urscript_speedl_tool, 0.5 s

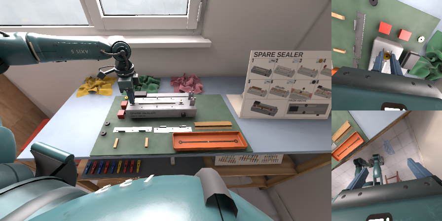R 419 133 106, -1 100 0, 95 1 -31, 110. L -152 340 416, 0 100 0, -10 0 99, 20. Base. Head 18 45. Camera 438, 0 71 71, 100 0 0

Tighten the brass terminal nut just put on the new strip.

speedl(in_tool([0.000, 0.000, 0.000, 0.00, 0.00, 0.00]), a=5) # right
rq_move(0) # right
speedl(in_tool([0.000, -0.001, 0.000, 0.00, 0.00, 1.15]), a=5) # left
rq_move(255) # left
set_base([0.000, 0.000, 0.000])
set_head([0.00, 0.00])
